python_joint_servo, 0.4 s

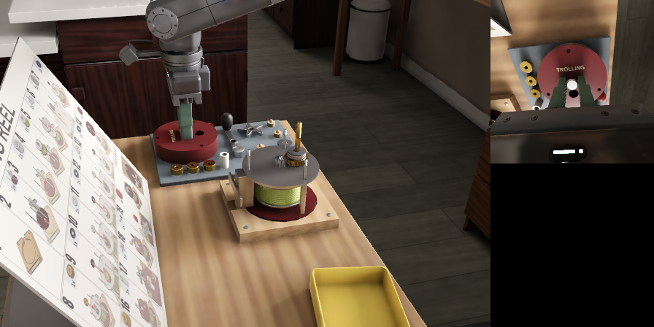R joints -4 69 44 0 68 -20, 763 -11 48, 0 0 -100, 42 -91 0, 19. Torso joints 471. Camera 480 811 515, 17 -83 -53, -98 -21 1
arm.servo_j([-0.078, 1.196, 0.761, -0.002, 1.178, -0.358])
arm.gripper.move(0.019)
torso.move(0.471)

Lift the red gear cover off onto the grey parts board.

arm.servo_j([-0.078, 1.195, 0.762, -0.002, 1.179, -0.357])
arm.gripper.move(0.034)
